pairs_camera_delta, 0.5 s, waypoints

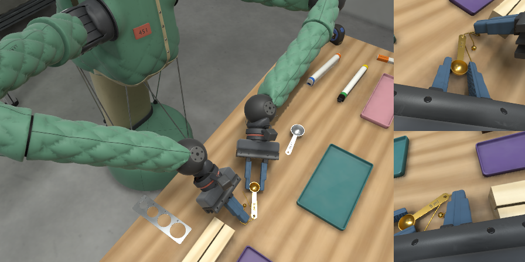R 115 214 794, 64 74 20, -57 64 -51, 0. L 156 147 859, -9 99 -11, -99 -9 5, 27. Camera 782, 1 -62 -79

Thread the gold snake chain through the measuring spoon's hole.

R: position x=+0 y=+0 z=+0 grip=+1 | L: position x=-1 y=-1 z=+0 grip=-27
